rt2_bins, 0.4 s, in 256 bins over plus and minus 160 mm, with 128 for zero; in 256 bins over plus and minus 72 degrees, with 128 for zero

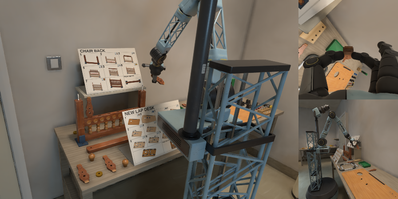R 718 -1 1094, 66 -28 -69, 59 -37 72, 18, tips 0 -23 158, 30 95 177, 0 18 161, -30 94 177. Base. Camera -628 640 1469, 85 -38 -35, -39 -92 6

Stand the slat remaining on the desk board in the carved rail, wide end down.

0 127 191 171 142 117 121 249 128 128 128 128 128 128 128 128 128 128 128 128 128 128 128
